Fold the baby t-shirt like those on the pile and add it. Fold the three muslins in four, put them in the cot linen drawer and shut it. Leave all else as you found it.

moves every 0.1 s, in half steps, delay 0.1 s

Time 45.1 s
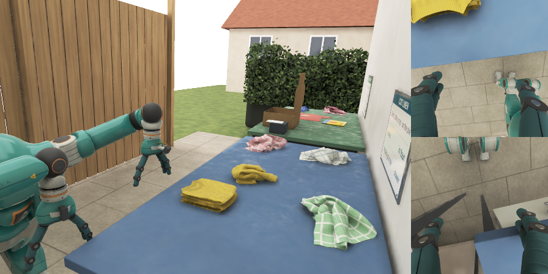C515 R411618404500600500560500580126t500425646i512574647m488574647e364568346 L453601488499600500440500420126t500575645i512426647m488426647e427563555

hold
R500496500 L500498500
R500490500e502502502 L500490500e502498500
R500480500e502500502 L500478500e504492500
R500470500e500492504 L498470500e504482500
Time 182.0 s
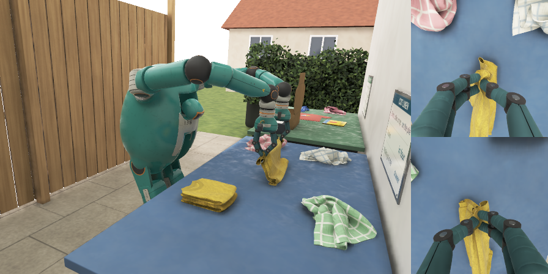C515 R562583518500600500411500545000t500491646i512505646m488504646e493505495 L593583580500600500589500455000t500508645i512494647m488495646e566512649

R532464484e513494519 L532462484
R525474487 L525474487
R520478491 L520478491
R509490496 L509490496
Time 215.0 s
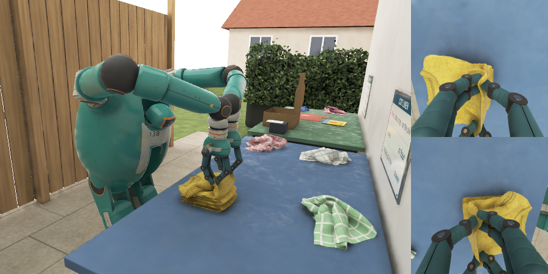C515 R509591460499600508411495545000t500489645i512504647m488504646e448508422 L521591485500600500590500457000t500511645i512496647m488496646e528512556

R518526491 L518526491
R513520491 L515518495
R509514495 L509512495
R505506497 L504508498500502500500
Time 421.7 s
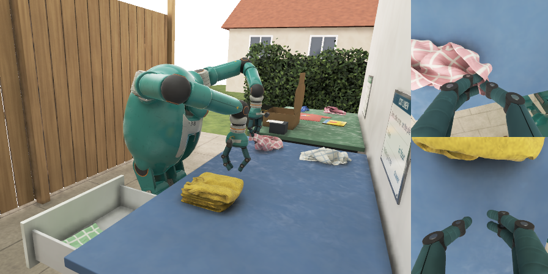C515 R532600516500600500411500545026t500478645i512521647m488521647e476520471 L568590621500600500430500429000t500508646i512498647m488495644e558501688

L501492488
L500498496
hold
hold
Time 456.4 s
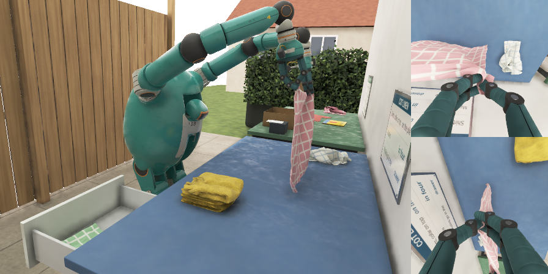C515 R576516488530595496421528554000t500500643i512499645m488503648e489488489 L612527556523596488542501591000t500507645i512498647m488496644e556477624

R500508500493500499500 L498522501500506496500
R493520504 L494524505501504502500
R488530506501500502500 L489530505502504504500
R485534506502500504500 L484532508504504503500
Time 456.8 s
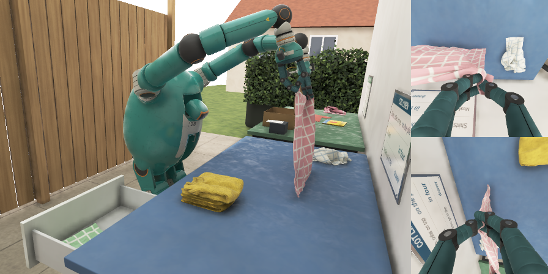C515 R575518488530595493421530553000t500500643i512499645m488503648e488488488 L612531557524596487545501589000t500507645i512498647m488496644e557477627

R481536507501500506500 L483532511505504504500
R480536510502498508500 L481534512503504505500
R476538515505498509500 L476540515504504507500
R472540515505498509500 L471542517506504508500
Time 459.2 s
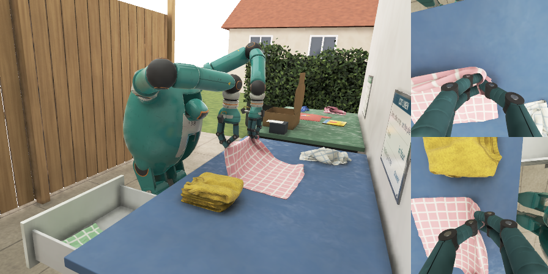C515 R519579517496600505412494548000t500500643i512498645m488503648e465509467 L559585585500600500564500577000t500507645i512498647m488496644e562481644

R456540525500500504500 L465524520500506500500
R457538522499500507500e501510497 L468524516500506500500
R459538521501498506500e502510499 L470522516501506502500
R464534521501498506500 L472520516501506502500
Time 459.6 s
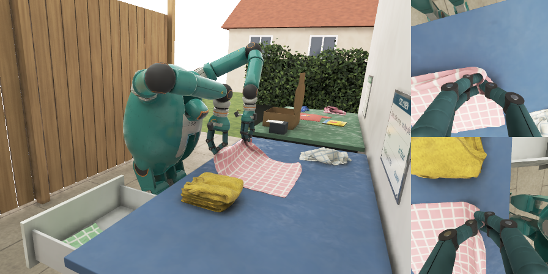C515 R511586522492600505412491547000t500500643i512498645m488503648e465512466 L553590588500600500567500574000t500507645i512498647m488496644e562482644

R464532518 L474520515500504500500e500500491
R464532518503500505500 L476520515500504500500e499500489
R468530516503500505500 L480518513500504500500e500502491
R471528517502500504500 L480516510500504500500
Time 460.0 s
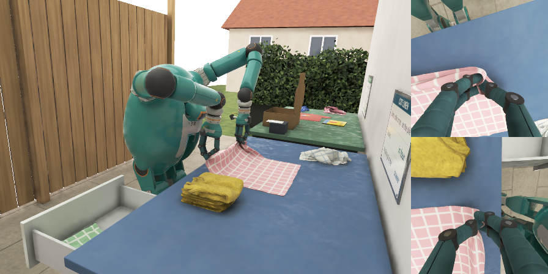C515 R502594527489599506412487547000t500500643i512498645m488503648e465516466 L547594592500600500570500572000t500506645i512498647m488496644e562482642

R471530517503500505500 L480518510500504500500
R473526514503500505500 L483516511500504500500
R480518510502500504500 L487512509
R486512507 L490508507500502500500e507514505
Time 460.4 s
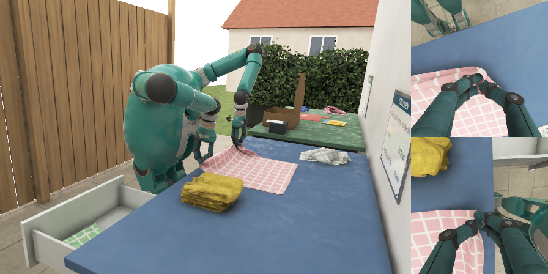C515 R497599530486599508413484546000t500500643i512498645m488503648e465519466 L543598594500600500571500570000t500506645i512498647m488496644e563484640

R493508504501500502500
hold
hold
hold
R496504502 L496506502501502502500
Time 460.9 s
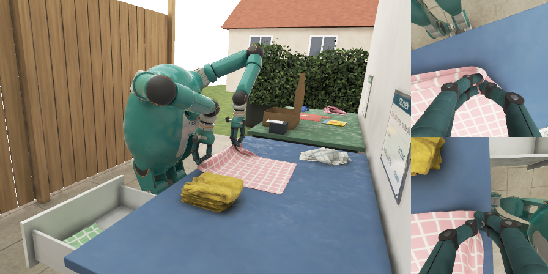C515 R495600531485599508413483546000t500500643i512498645m488503648e465521466 L542598594500600500572500570000t500506645i512498647m488496644e564485641

R495510503 L494512505503504505500
R491518505501500502500 L490516512504504507500
R489522505502500504500 L487520514504506507500
R489524505502500504500 L485522514504506507500
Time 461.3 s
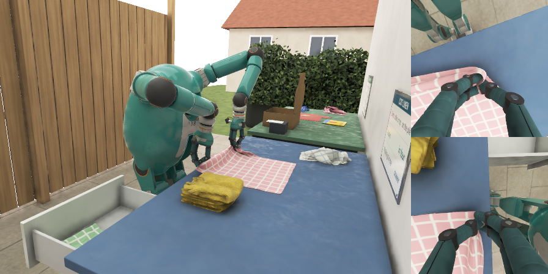C515 R494604532484598509413481546000t500500643i512498645m488503648e465523466 L540602596496600502574502567000t500506645i512498647m488496644e565488641

R489524505 L487522514504506507500
R491520505499500503500 L490518512504506507500
R492514502 L492514511505504504500
R496506500501500502500 L496508506
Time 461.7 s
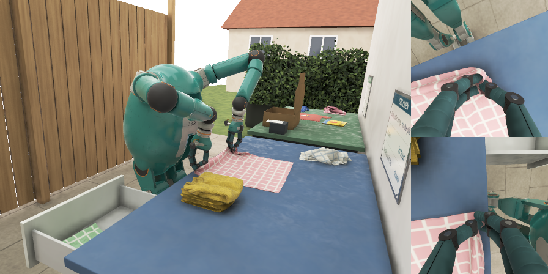C515 R492608533482598509414480546000t500500643i512498645m488503648e466526466 L537606599491600504576504565000t500506645i512498647m488495644e566491640

R497502499
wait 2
Rt500515490i500489493m500482489 Lt500481489i500516491m500508496
Rt500497498i500506499m500499496 Lt500498496i500499497m500495500
Rt500479502i500519502m500519499 Lt500517500i500484499m500480502
Rt500473503i500526503m500525499 Lt500522501i500479500m500477503
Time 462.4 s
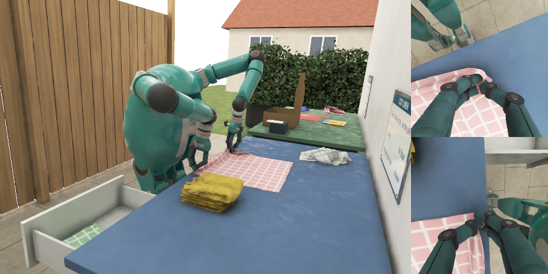C515 R491608533482598510414479546000t500499642i512500643m488505647e466527466 L537606599491599505576503565000t500507644i512495647m488493644e567492640

Rt500470504i500527503m500526499 Lt500525501i500477500m500478502
Rt500481501i500520501m500515500 Lt500513501i500483501m500488501
Rt500492500i500510500m500506500 Lm500495500
Rt500498500 Li500496500
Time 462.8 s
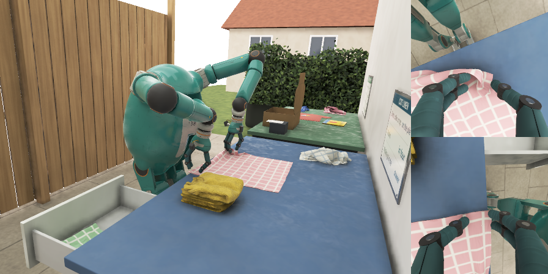C515 R491608533482598510414479546043t500469645i512528647m488530646e466527466 L537606599491599505576503565043t500531645i512472647m488470647e567492640

Rm500499500
Rt500501500
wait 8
R504494498499500498500 L501494502498502501500
R507486496 L504486503497506499500
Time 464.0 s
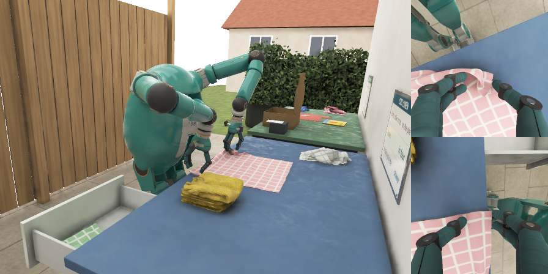C515 R491608533482598510414479546044t500469645i512530647m488530647e466527466 L537606599491599505576503564045t500531646i512470647m488470647e567492640

R509476495498500496500 L505476502498510496500
R511470495497500495500 L507470501498512496500
R512468492497500495500 L510468502498512496500
R512470494497500495500 L508470503498510496500
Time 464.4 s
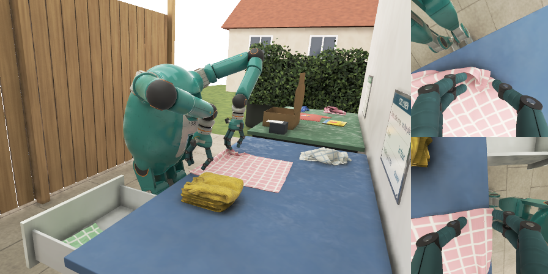C515 R494603532485599508413483546044t500469645i512530647m488530647e465522466 L539600600494600504581503558045t500531646i512470647m488470647e565487645

R511474495 L506474504497508499500
R507482496497500499500 L505482502497506499500
R505490497497500499500 L503492501499504498500
R502498499 L500498500
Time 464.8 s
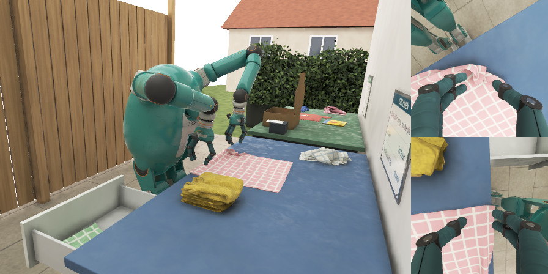C515 R496598530487599507413486547044t500469645i512530647m488530647e465520466 L540596600495600502584503554045t500531646i512470647m488470647e564485648

hold
hold
R510500497t500499500i500501500m500501500 L508500498500506500500t500501500i500499500e498496496
R523500493501500497500 L517500498500514500500
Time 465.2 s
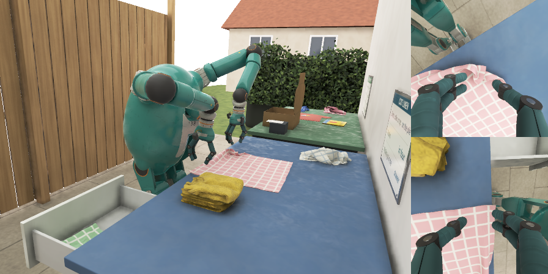C515 R496598530488599506413486546044t500469645i512530647m488530647e465519466 L540595600496600502585502553045t500531646i512470647m488470647e563484648

R535500489500498496500 L528500497500524500500
R542500485498498496500 L535500498499530498500
R545500486498498496500e520494508 L535502498499532498500
R545500486497498495500e517492507 L532502497499532498500
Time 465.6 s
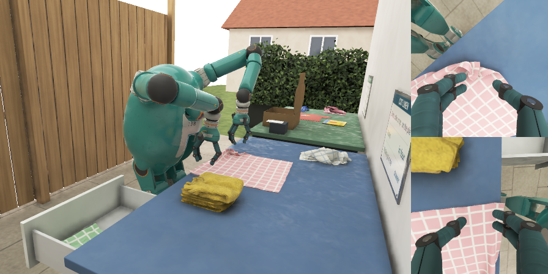C515 R504598528490599506412488546046t500468645i512531647m488531647e468519467 L547595599497600502594502535046t500532646i512469647m488470647e564485650

R542500485497498495500 L529502496499532498500
R540500486498498496500 L531502495499532498500
R538502487498498496500 L529504496499532498500
R538502487497498495500 L527504495499532498500
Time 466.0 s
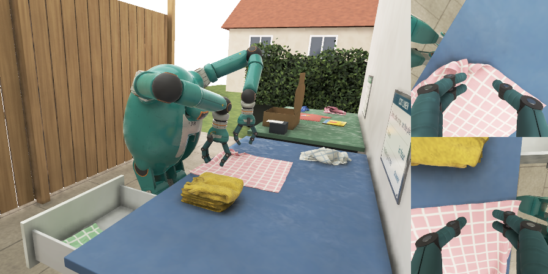C515 R512598525492600504411491545046t500468645i512531647m488531647e470519468 L553596599498600502599502515046t500532646i512469647m488470647e564486651

R538502487497498495500 L526504493499532498500
R537502488498498496500 L524506494499532498500
R534502487498496496500 L525506496499532498500
R532506488497498495500 L522510495499532498500
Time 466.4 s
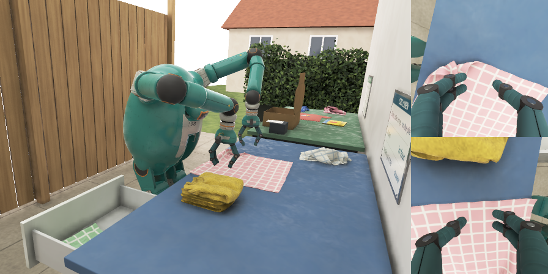C515 R521599522495600502410495543046t500468645i512531647m488531647e473520469 L558597597499600501599501490046t500532646i512469647m488470647e565488652

R532518488497498495500 L522522495500532500500e506514490
R530530489498498496500 L520534494500532500500
R522532491498500496500 L515534494500526500500
R515526494498500496500 L510528497500518500500
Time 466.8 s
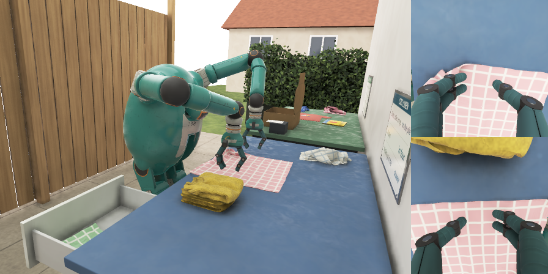C515 R529603519499600501409498542046t500468645i512531647m488531647e477523471 L564603596500600500593500464046t500532646i512469647m488470647e567493650

R507512496 L504514500
R502504499
L500500500500500500500
hold
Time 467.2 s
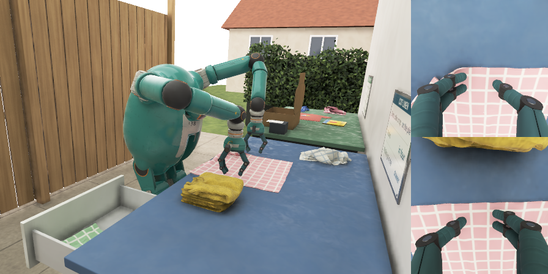C515 R530606518500600500409500542046t500468645i512531647m488531647e477524471 L565605596500600500591500459046t500532646i512469647m488470647e568495650

hold
R499516498 L498516496
R499530498 L495530496
R499532498 L496530497
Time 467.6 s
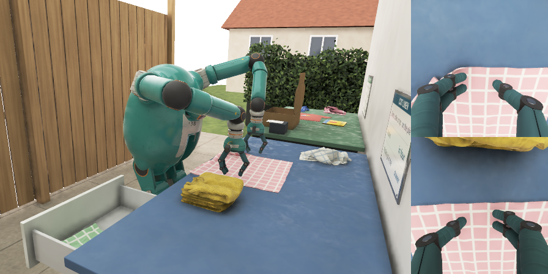C515 R530607518500600500409500542046t500468645i512531647m488531647e477525471 L565607596500600500591500458046t500532646i512469647m488470647e568495649

R502522499 L500522500e506520499
R500516500 L500516500e507522505
R500512500 L500512500e505518506
R500508500 Le503512505
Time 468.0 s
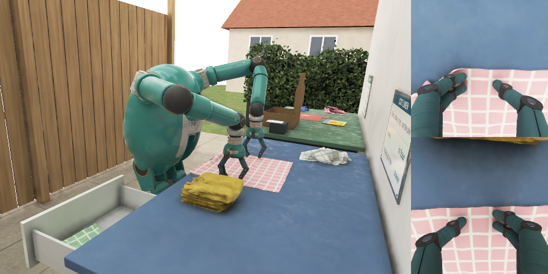C515 R530613518500600500409500541045t500468645i512530646m488530646e478528471 L564612595500600500591500458046t500532646i512469646m488470646e570501648

Lm500499501
hold
R500506500 Lm500498501
Rt500504500i500497501m500497501 Lt500495500i500503501m500503501
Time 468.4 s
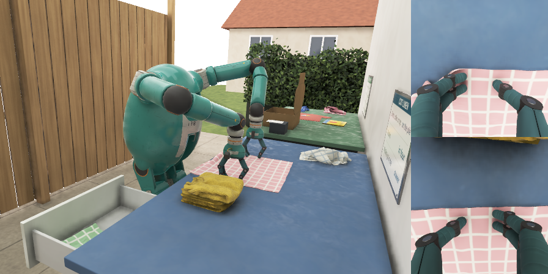C515 R530613518500600500409500541045t500468645i512530646m488530646e478528472 L564612595499600500591501458045t500532646i512470646m488470646e570501649

Rt500505500i500496500m500496500 Lt500494500i500504501m500504501
hold
Rt500505500i500495500m500495500 Lt500494500i500505500m500505500
Rt500505500 Lt500494500i500505500m500505500
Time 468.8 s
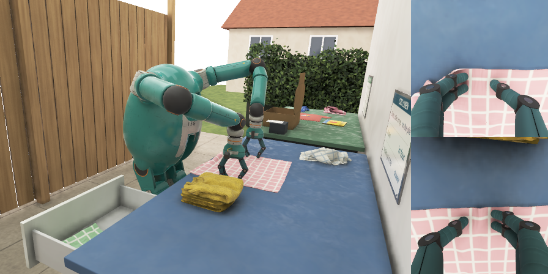C515 R530613518500600500409500541039t500472645i512528646m488528646e478528472 L564612595499600500591501458037t500527646i512472647m488473647e570501649

Rt500505500i500496500m500496500 Lt500494500i500505500m500505500
Rt500505500i500496500m500496500 Lt500494499i500505500m500505500
Rt500505500i500496500m500496500 Lt500494499i500505500m500505500
Rt500505500 Lt500494500i500504500m500504500
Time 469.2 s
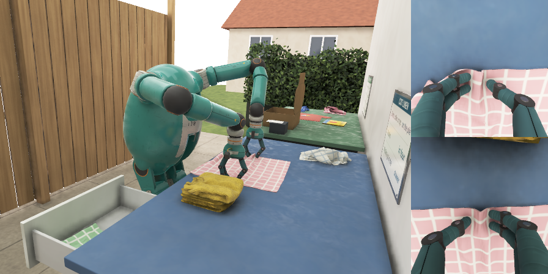C515 R530613518500600500409500541028t500478645i512523646m488523646e478528472 L564612595499600500591501459024t500519645i512478646m488478646e570501649

Ri500496501m500496501 L503506501i500504500m500504500
Rt500504501 Lt500496500i500504500m500504500
Rt500504500i500496500m500496500 Lt500495500i500504501m500504501
Rt500505500i500496500m500495500 Lt500495500m500504501
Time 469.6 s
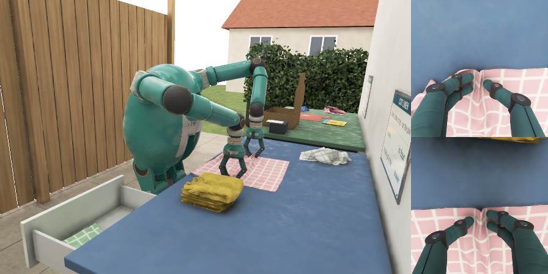C515 R530613518500600500409500541021t500482646i512520646m488520647e478528472 L564612595500600500591500459015t500515645i512482646m488482646e570501649

Rt500505500i500495500m500495500 Lt500496500i500504500
Rt500505500m500496500 Lt500495500i500504500m500504500
Rt500505500i500496500m500496500 Lt500495500i500504500m500505500
Rt500505500i500496500m500496500 Lt500495500i500504500
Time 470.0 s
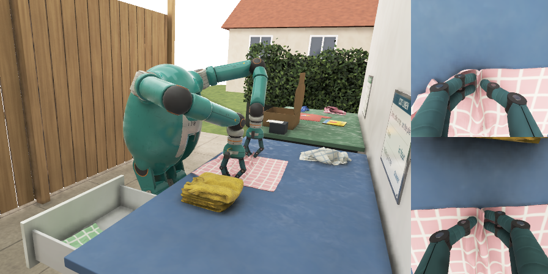C515 R530613518500600500409500541010t500487645i512515646m488515646e478528472 L564612595500600500591500459005t500509645i512487646m488486646e570501649

Rt500504500i500496500m500496500 Lt500496500i500504500m500504500
Rt500504500i500496500m500496500 Lt500495500i500504500m500504500
Rt500504500i500496500m500496500 Lt500499500i500504500m500504500
Rt500504500i500496500m500496500 Lt500500499i500505500m500505500
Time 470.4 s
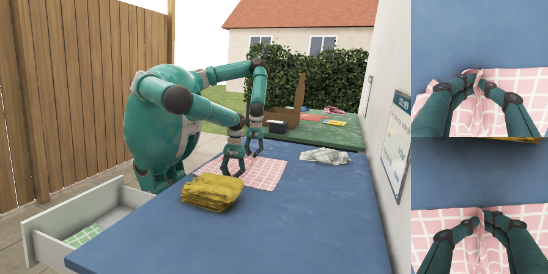C515 R530613518500600500409500542001t500492645i512511646m488511646e478528472 L564612595500600500591500459000t500506646i512489647m488489647e570501649

Rt500500501i500496500m500496500 Li500506500m500506500
Rt500499500i500495500m500495500 Li500506500m500506500
Ri500494500m500494500 Li500501499m500501499
Ri500494500m500494500 Lt500488495i500507497m500507497
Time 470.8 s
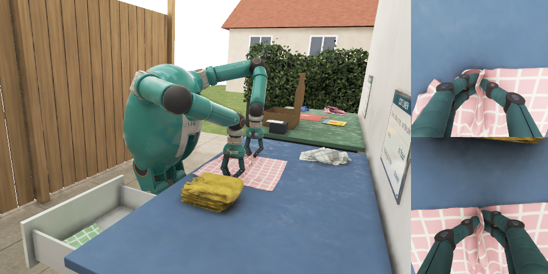C515 R530613518500600500409500541000t500492646i512509647m488508647e478528472 L564612595500600500591500459000t500509646i512493647m488493647e570501649

Ri500499499m500494499 Lt500479490i500514493m500514493
Rt500503499i500498499m500498499 Lt500474485i500519490m500519490
Rt500512495i500491496m500492496 Lt500477486
Rt500520490i500484493m500485493 Lm500517491
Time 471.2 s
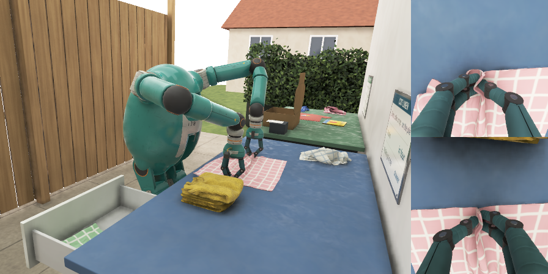C515 R530613518500600500409500541000t500491646i512508647m488506647e478528472 L564612595500600500591500459000t500505645i512493646m488494646e570501649

Rt500525486i500479490m500480490
Rt500524486
hold
hold
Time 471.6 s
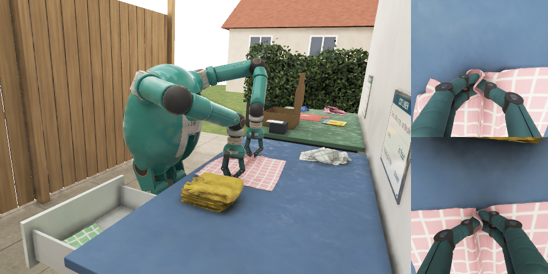C515 R530613518500600500409500541000t500492645i512506646m488506647e478528472 L564612595500600500591500459000t500505645i512493646m488494646e570501648

hold
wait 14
R499498498 L502498499
R499490498 L502488499
R501474497 L502474499
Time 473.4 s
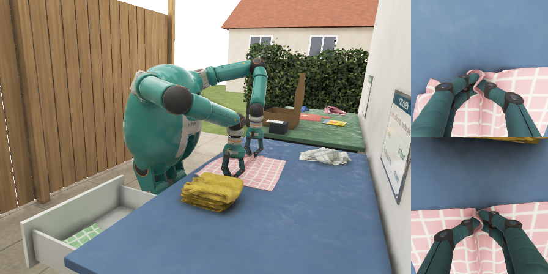C515 R530612518500600500409500541000t500492645i512506646m488505647e478528471 L564612595500600500591500459000t500505645i512493646m488494646e570501649

R502462499 L502462499
R502456499e496468497 L502456499
R501454497 L504454498
R504450495 L509450495
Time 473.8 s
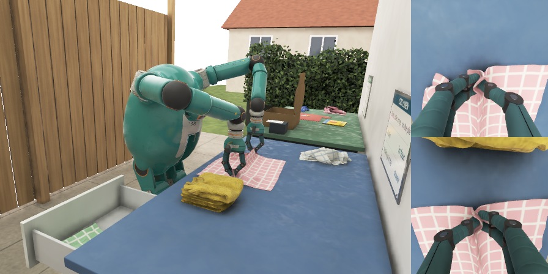C515 R530605518500600500409500542000t500492645i512506646m488505647e477523471 L565604595500600500591500459000t500505645i512493646m488494646e569497652

R510444493 L512446494
R513440491 L516442492
R515438490 L520438490e487470509
R519438488500502500500 L522438486
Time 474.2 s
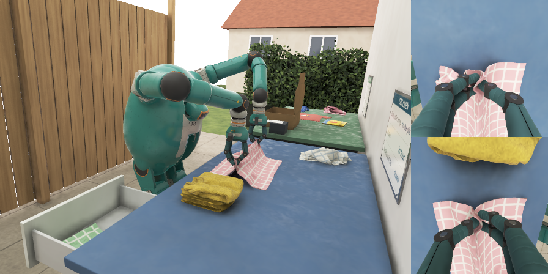C515 R532593516500600500409500542000t500492645i512506646m488505647e476517471 L567592594500600500591500458000t500505645i512493646m488494646e566491655

R520442487 L525442487500502500500
R522446486 L527446486
R524450485e505474509 L528450484
R528452484500502500500e507474510 L531454482
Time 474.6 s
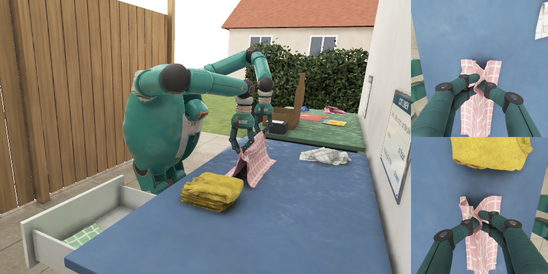C515 R537578513500600500409500542000t500492645i512506646m488505647e476510472 L573578590500600499590500457000t500505645i512493646m488494646e563485657

R529456483 L535454480
R533460481 L538460478
R539458475 L542458476502502499500
R541462475 L546462476
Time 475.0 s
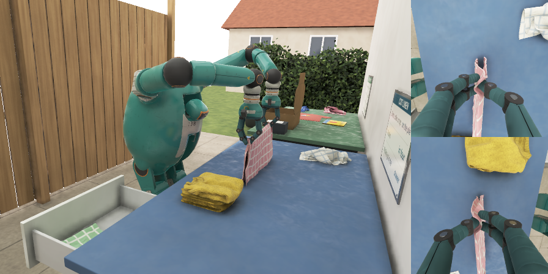C515 R543569510500600500410500543000t500492645i512506646m488505647e478507474 L580569586500600499590500457000t500505645i512493646m488494646e563484654

R541466475500502500500 L545464474
R536472479 L538474478
R526482485 L528482485
R513492491 L514490493
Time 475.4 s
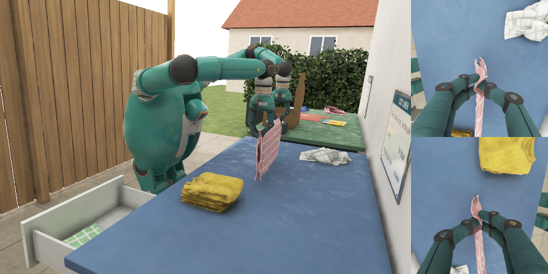C515 R553561504500600500410500544000t500492645i512506646m488505647e483505477 L590561580500600500590500456000t500505645i512493646m488494646e564485647

L505496497
hold
R500500500
hold
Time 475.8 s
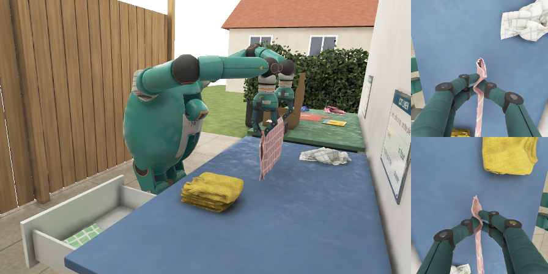C515 R554561503500600500410500544000t500492645i512506646m488505647e484505478 L591560580500600500590500456000t500505645i512493646m488494646e564485647

hold
hold
hold
hold
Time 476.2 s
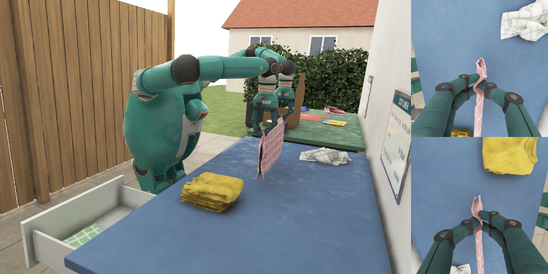C515 R554561503500600500410500544000t500492645i512506646m488505647e484505478 L592560580500600500590500456000t500505645i512493646m488494646e564485647

hold
hold
hold
hold
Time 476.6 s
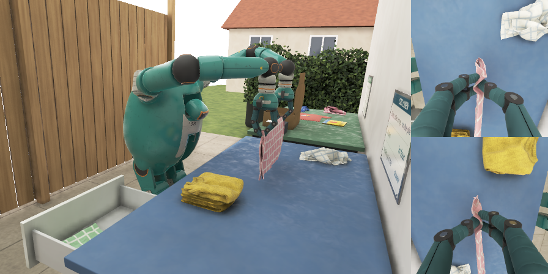C515 R554561503500600500410500544000t500492645i512506646m488505647e484505478 L592560580500600500590500456000t500505645i512493646m488494646e564485647

hold
hold
hold
hold
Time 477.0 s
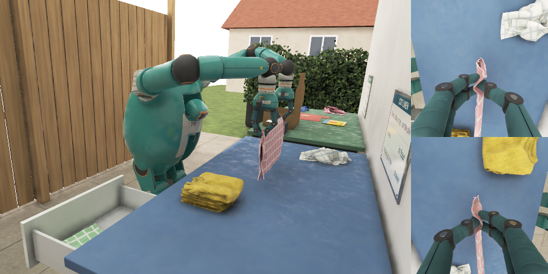C515 R554561503500600500410500544000t500492645i512506646m488505647e484505478 L592560580500600500590500456000t500505645i512493646m488494646e564485647

hold
hold
hold
hold
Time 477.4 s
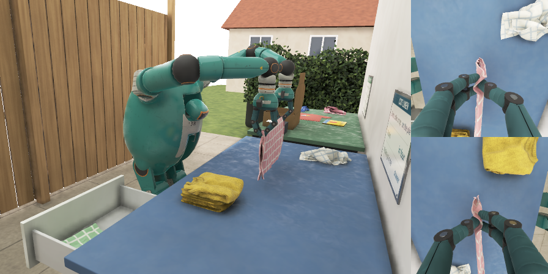C515 R554561503500600500410500544000t500492645i512506646m488505647e484505478 L592560580500600500590500456000t500505645i512493646m488494646e564485647

hold
R514504493 L517504494
R530506484 L533506485
R541514479 L541514479
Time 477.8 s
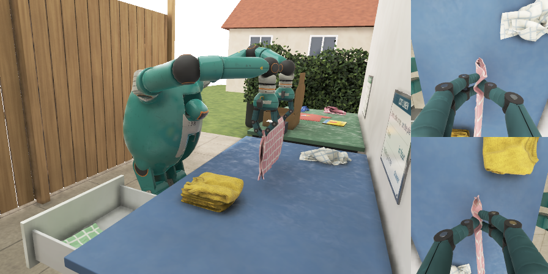C515 R555561503500600500410500544000t500492645i512506646m488505647e485505478 L593560579500600500590500456000t500505645i512493646m488494646e564485646

R542518476e529508521 L543518478
R528524485 L530522484500502500500
R511524495 L512524494
R496532500 L496530502
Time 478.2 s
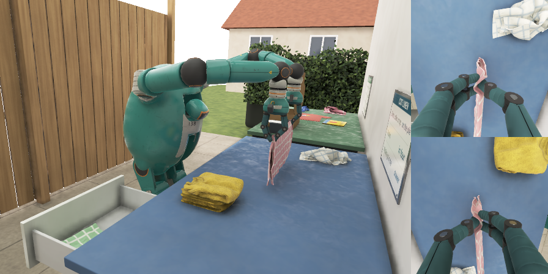C515 R563565499500600500410500544000t500492645i512506646m488505647e490508482 L601565575499600500590501456000t500505645i512493646m488494646e566491639

R486536507 L486536507e502502508
R480536510 L480538510
R476538510 L477538512
R472538512 L472538516
